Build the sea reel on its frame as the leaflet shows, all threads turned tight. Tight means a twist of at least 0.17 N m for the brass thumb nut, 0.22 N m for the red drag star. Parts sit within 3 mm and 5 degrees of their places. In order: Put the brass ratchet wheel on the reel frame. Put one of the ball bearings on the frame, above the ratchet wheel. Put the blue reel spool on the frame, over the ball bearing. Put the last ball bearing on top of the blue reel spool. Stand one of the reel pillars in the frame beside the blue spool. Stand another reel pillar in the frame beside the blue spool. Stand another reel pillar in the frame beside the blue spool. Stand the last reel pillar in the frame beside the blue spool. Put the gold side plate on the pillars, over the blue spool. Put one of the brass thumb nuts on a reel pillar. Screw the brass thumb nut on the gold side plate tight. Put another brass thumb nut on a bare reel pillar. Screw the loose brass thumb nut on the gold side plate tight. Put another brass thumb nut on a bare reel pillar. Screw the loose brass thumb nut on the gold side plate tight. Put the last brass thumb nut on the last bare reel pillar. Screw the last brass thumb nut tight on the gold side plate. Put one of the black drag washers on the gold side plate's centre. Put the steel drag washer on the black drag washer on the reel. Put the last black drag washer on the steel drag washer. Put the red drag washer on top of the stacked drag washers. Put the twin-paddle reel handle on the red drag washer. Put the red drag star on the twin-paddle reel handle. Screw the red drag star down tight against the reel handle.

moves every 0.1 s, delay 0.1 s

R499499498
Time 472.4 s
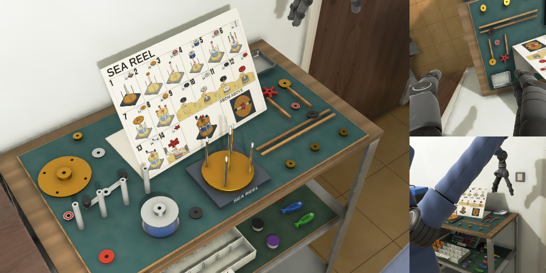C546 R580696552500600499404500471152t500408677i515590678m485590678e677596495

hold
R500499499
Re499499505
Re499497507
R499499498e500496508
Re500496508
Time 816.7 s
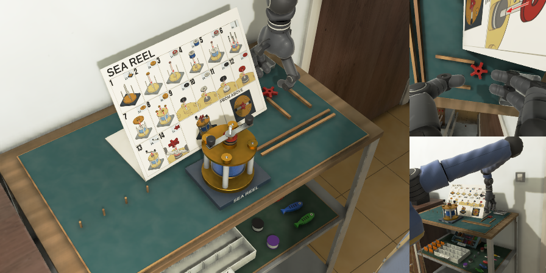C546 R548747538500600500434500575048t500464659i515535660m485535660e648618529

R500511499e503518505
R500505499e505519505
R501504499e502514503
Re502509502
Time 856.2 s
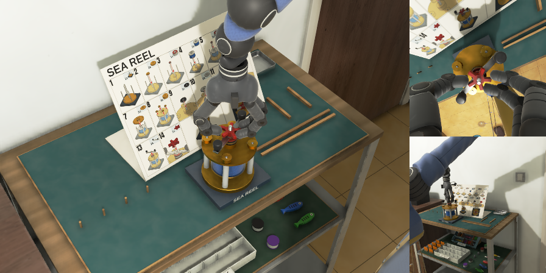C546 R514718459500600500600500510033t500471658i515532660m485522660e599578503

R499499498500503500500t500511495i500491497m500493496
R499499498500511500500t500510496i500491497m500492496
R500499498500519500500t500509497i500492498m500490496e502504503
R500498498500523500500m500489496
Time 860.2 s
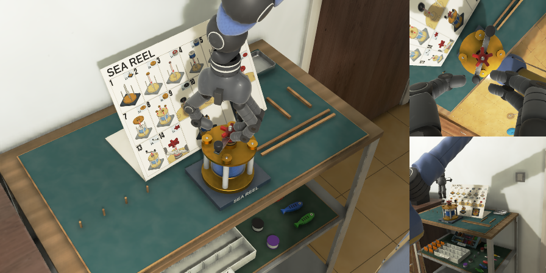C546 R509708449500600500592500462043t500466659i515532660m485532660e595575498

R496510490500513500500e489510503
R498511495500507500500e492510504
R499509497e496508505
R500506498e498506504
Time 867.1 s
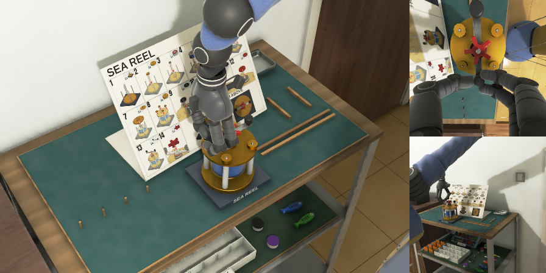C546 R503717451500600500554500416009t500482658i515514660m485512660e588585503

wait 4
R499498500t500501500i500496499m500497499
R500498499t500501500i500499500m500499500
Rt500498500i500501500m500501500
R500497500t500497499i500503499m500503499e502498499
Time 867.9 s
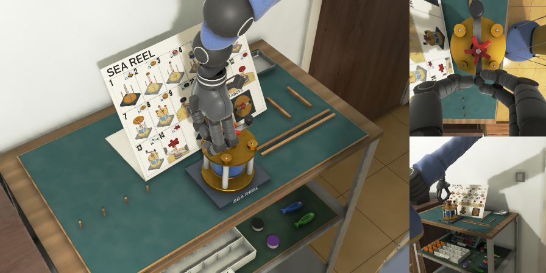C546 R503717451500600500554500416010t500482658i515514661m485513661e588585503

R500491500t500495500i500504499m500503499
R500483499t500492500i500509499m500510499
R500475500500498500500t500485502i500517499m500518498
R502474501500495500500t500487503i500519499m500520499
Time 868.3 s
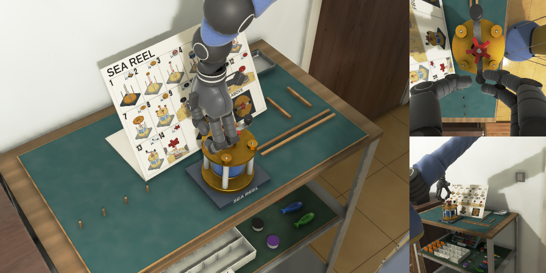C546 R503713451500600500554500416024t500475658i515522660m485521660e591581501

R506482503500489500500t500492501i500511500m500512500
R510491506501482500500t500497499i500503500m500504500e513491500
R513497508501475500500m500499500e514492501
R515498509500470500500e516494502
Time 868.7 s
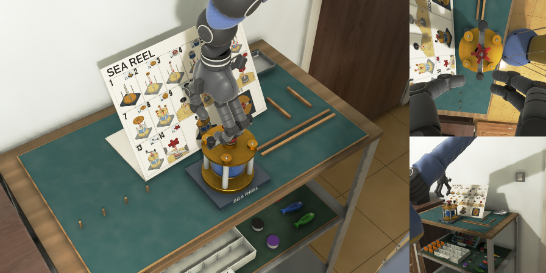C546 R506707454499600500570501429049t500464659i515535660m485536660e597577501

R516499509500470499500
R515500509500474500500
R511504507500479500500
R509510505501484500500
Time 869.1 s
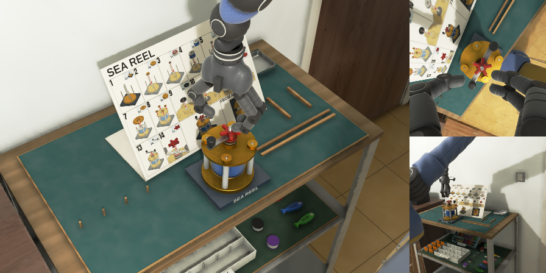C546 R512707458499600499593500463048t500464659i515535660m485535660e603576502

R505516501501490500500
R501519499e493510504
R500516499
R500511498
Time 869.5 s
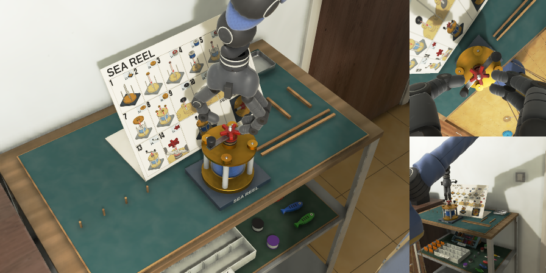C546 R514714459500600500597500475048t500464659i515535660m485535660e601579504

R501506498500500500500
R500503499
R500501499
hold
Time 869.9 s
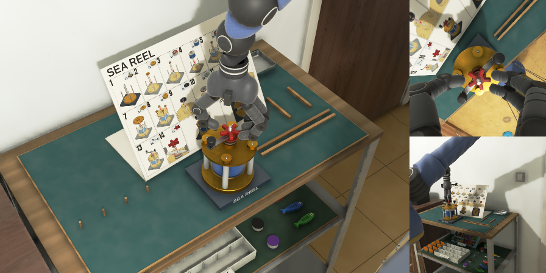C546 R514717460500600500597500475048t500464659i515535660m485535660e600580504

hold
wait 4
R500499498t500504500i500495500m500495500
hold
R500500498t500504500i500495500m500495500
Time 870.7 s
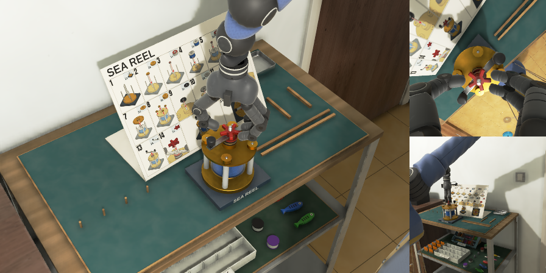C546 R514717459500600500597500475042t500467659i515531660m485531660e600580505

R500500498t500506500i500495500m500495500
Ri500495500m500495500
R500499498t500504500i500495500m500495500
Rt500503500i500495500m500495500
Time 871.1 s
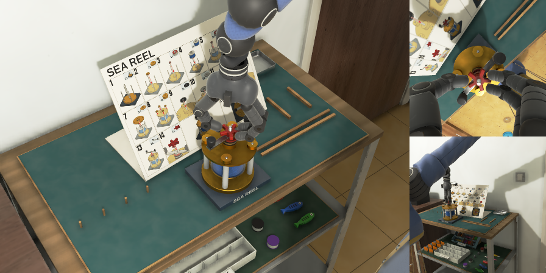C546 R514718459500600500597500475031t500472659i515526660m485526660e600580505

Ri500495500m500495500
Rt500503500i500495500m500495500
Rt500503500i500495500m500495500
Rt500504500i500495500m500501500
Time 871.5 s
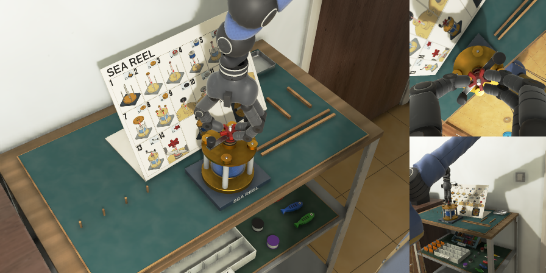C546 R514718459500600500597500475023t500475659i515520660m485521660e600580505

R499499498500502500500t500501500i500499500
R499499499500509500500t500503498i500497498m500496498
R500499499500518500500t500506496i500494497m500491497
R500499499500522500500t500508495i500493496m500489496e500505503
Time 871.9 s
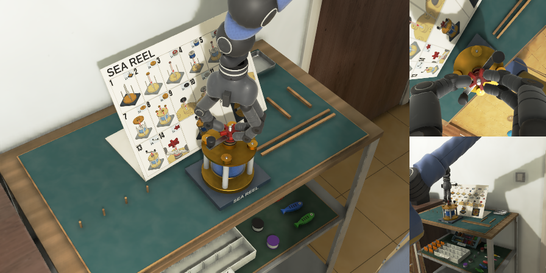C546 R514718459500600500593500462021t500476659i515519660m485522660e600582505

R500499499500523500500t500509495i500492496
R500499499500523500500t500510495i500492496m500489495
R500499499500522500500
R500499499500514499500
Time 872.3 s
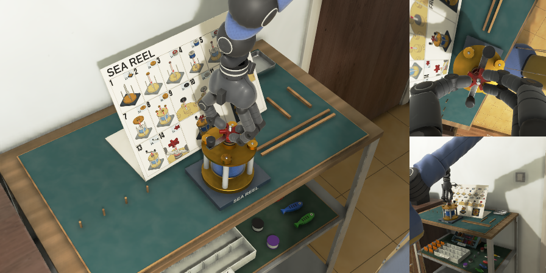C546 R514718459499600500576500435020t500477658i515518659m485521660e601583507

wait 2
R500498499t500507496i500494497m500492496
Rt500503499i500498499m500497499
Rt500499500i500501500m500501500
R500497499501501500500t500498500i500502500m500502500
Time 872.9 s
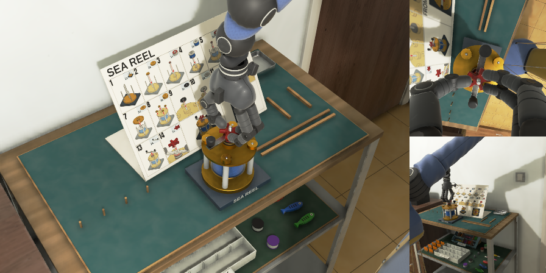C546 R514718459500600500573500432021t500477658i515518659m485522660e601584507

R500494499t500496500i500504500m500504500
R500489498t500495500i500505500m500504500e504494498
R500480498t500488500i500514500m500511500e508489496
R500472498t500490500e511486495
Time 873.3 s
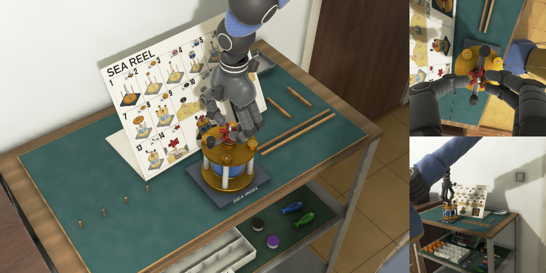C546 R514715459500600500573500431029t500472658i515523660m485526660e601582506

R503466495e514484494
R507463491t500498500e516482493
R512462484e518481492
R517463478e520481492
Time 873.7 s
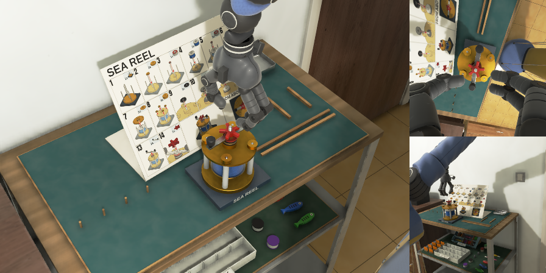C546 R517698456500600501573501431048t500464658i515534660m485534660e609572502

R518467476e519483492
R517471478e517485493
R514477482e514489495
R510483486e511492497
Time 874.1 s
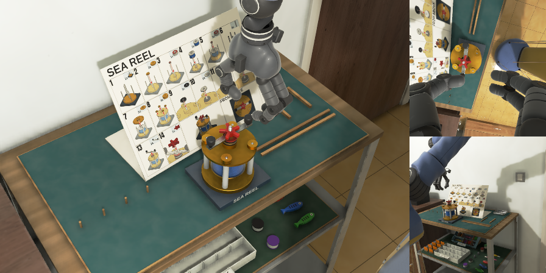C546 R524686447499600501573501431048t500464658i515534660m485534660e616565498

R507488490e507496499
R504491493e506497500
R503495495e504499501
R502497496e503500501
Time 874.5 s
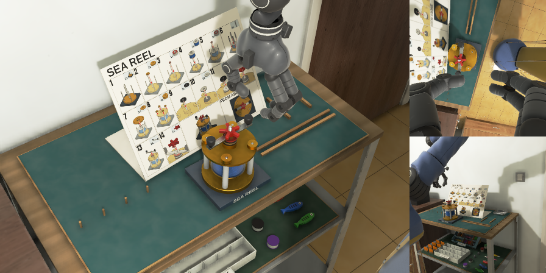C546 R526682445500600501573501431048t500464658i515534660m485534660e618563496

R501497497
hold
hold
hold
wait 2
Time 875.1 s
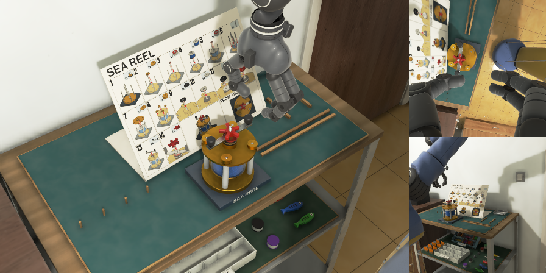C546 R527682444500600500573500431048t500464658i515534660m485534660e618562496

R500500498
hold
R499499498
hold
hold
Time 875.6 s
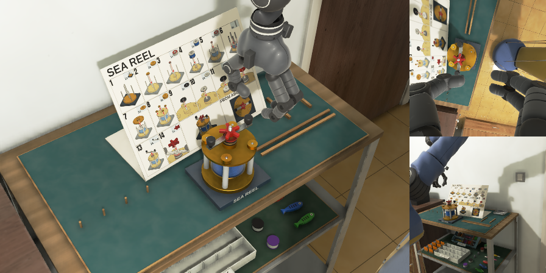C546 R527682444500600500573500431048t500464658i515534660m485534660e618562496

hold
hold
hold
hold
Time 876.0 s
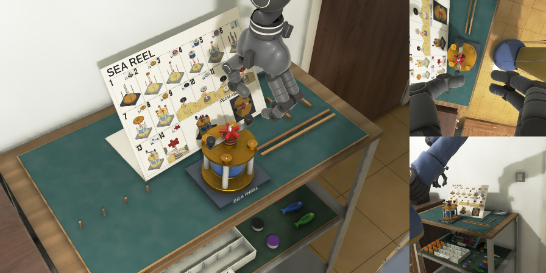C546 R527682444500600500573500431048t500464658i515534660m485534660e618562496

hold
hold
hold
hold
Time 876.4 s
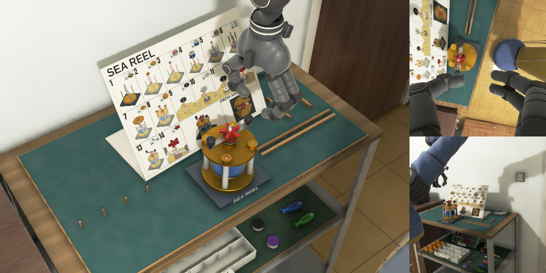C546 R527682444500600500573500431048t500464658i515534660m485534660e618562496

done
